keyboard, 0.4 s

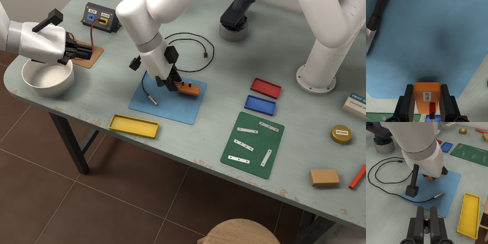R -260 681 687, 90 42 14, 15 0 -99, 7. L -20 826 714, 41 91 -11, 27 0 96, 29. Camera 1679, 1 83 56, 100 -1 0

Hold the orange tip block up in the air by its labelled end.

R> x7 L> a2 r41 s16 e32 x29
